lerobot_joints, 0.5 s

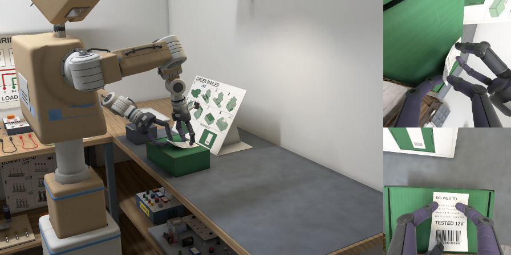R joints 98 -7 -120 73 -60 5 -102, 456 -51 96, 20 1 -98, 6 -100 0, 34, tips 0 -26 146, 0 24 146. L joints 41 26 -85 113 1 -46 -103, 379 -40 111, 55 -66 -51, 61 -9 78, 4, tips 0 7 144, 0 -13 144. Torso joints 580. Base. Camera -289 -1464 659, 45 84 -30, 88 -48 -2
{"right_j1.pos": 98.2, "right_j2.pos": -7.0, "right_j3.pos": -120.1, "right_j4.pos": 72.7, "right_j5.pos": -59.8, "right_j6.pos": 4.7, "right_j7.pos": -101.5, "right_grip.pos": 27, "right_thumb_x.pos": 0.0, "right_thumb_y.pos": -25.9, "right_thumb_z.pos": 145.8, "right_index_x.pos": 0.0, "right_index_y.pos": 24.4, "right_index_z.pos": 146.3, "left_j1.pos": 41.5, "left_j2.pos": 25.9, "left_j3.pos": -85.3, "left_j4.pos": 113.4, "left_j5.pos": 0.8, "left_j6.pos": -45.6, "left_j7.pos": -103.4, "left_grip.pos": 3, "left_thumb_x.pos": 0.0, "left_thumb_y.pos": 7.0, "left_thumb_z.pos": 143.7, "left_index_x.pos": 0.0, "left_index_y.pos": -13.3, "left_index_z.pos": 144.4, "t1.pos": 580.2, "forward.pos": 0.0, "left.pos": 0.0, "turn_left.pos": 0.0}

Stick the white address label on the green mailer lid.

{"right_j1.pos": 97.6, "right_j2.pos": -7.1, "right_j3.pos": -120.4, "right_j4.pos": 72.3, "right_j5.pos": -59.4, "right_j6.pos": 4.4, "right_j7.pos": -101.7, "right_grip.pos": 29, "right_thumb_x.pos": 0.0, "right_thumb_y.pos": -25.8, "right_thumb_z.pos": 146.2, "right_index_x.pos": 0.0, "right_index_y.pos": 26.8, "right_index_z.pos": 147.4, "left_j1.pos": 41.0, "left_j2.pos": 26.1, "left_j3.pos": -85.6, "left_j4.pos": 114.2, "left_j5.pos": 1.8, "left_j6.pos": -46.2, "left_j7.pos": -104.3, "left_grip.pos": 3, "left_thumb_x.pos": 0.0, "left_thumb_y.pos": 7.1, "left_thumb_z.pos": 143.7, "left_index_x.pos": 0.0, "left_index_y.pos": -13.1, "left_index_z.pos": 144.4, "t1.pos": 579.9, "forward.pos": 0.1, "left.pos": -0.1, "turn_left.pos": 0.0}
